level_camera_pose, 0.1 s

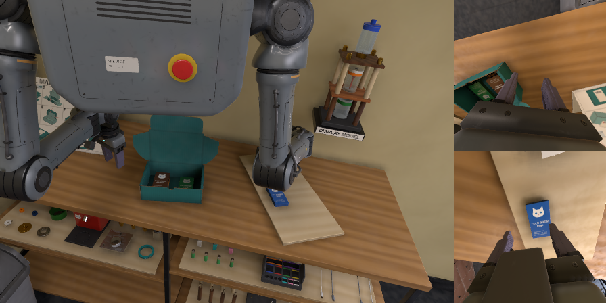R 263 740 891, -1 100 0, 98 1 22, 78. L -335 673 853, 0 100 9, -83 -5 55, 50. Base. Camera 836, 6 57 82, 99 -10 0
R566685473499600500598501522078 L416668463500600509417495555050 B500500500

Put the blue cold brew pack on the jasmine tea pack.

R571688472500600501597500523078
